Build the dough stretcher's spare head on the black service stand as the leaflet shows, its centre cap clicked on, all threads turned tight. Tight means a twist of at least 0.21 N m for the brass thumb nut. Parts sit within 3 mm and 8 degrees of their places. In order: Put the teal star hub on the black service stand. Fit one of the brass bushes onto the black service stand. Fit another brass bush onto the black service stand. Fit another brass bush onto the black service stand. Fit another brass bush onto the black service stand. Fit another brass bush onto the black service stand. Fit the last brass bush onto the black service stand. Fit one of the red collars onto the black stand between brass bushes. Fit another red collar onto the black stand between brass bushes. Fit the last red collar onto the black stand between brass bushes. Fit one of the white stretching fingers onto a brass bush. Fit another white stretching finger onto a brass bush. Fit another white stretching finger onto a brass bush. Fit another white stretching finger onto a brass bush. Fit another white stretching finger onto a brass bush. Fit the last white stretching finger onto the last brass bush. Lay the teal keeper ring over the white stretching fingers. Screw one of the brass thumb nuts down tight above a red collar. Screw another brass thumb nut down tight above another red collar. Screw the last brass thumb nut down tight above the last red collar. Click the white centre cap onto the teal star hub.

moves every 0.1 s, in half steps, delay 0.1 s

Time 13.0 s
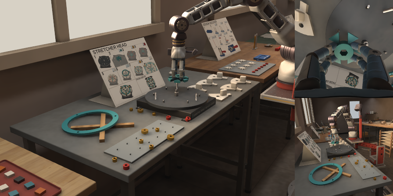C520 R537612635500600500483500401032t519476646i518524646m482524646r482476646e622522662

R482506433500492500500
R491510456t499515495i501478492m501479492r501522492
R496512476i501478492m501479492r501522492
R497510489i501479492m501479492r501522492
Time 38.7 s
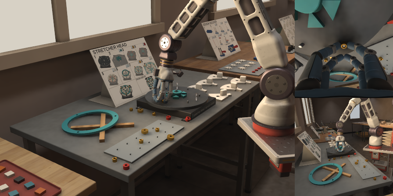C520 R514626599483598488543497410015t518486646i518516647m482507646r482492646e584497576

Rt500496500i500504500m500503500r500497500
Rt500492500i500507500m500509500r500491500
Rt500492500i500505499m500511500r500491500
Rt500494500i500501499r500493500
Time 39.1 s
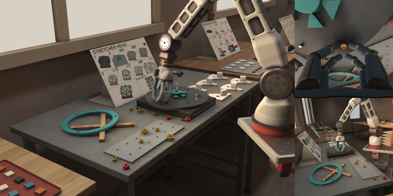C520 R514626599483598488543497410025t518480646i518520647m482512646r482487646e584497576

R500496500t500496500
R500480500i500498500
R493462501t500502500
R463456508501504499500t500504500
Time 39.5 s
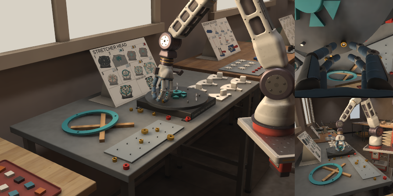C520 R513622599483598488543497410028t518476646i518520646m482519646r482482646e586496574

R431466515501506499500t500501500i500498500m500499500r500501500
R406494522501510499500t500503499i500493498m500494498r500506498
R398520524504512499500t500501500i500501500m500502500r500498500
R399536523504512499500
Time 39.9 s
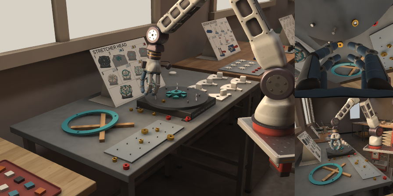C520 R495620603484598492536498407021t518479646i518516645m482516646r482484645e575502577

R411536520503510500500t500500501
R428536518503508500500r500498501
R443530514503506500500
R465528507501504501500
